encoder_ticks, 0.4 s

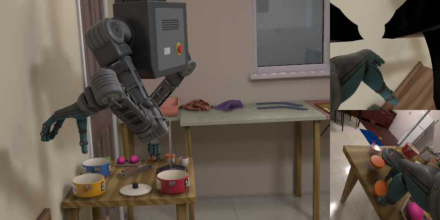R joints 13 63 -62 81 96 -70 -141, 219 -407 16, -2 2 -100, -80 60 3, 30, tips 15 12 124, 15 70 125, 6 44 69, -10 40 61. L joints -25 -4 111 122 90 -113 -64, 2 541 362, 27 -1 -96, -96 0 -27, 96, tips 15 12 123, 21 -106 124, 4 -106 125, -12 -107 122. Torso joints 567. Base. Camera -773 1516 671, 42 -89 -19, -90 -42 -6
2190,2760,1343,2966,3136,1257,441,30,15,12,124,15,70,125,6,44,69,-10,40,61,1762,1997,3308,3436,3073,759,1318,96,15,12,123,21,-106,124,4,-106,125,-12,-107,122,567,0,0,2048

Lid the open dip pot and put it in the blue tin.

2182,2851,1365,3093,3158,1247,492,15,16,29,122,17,57,122,6,44,64,-10,41,58,1762,1997,3308,3437,3073,759,1317,96,15,12,123,21,-106,124,4,-106,125,-12,-107,122,567,0,0,2048
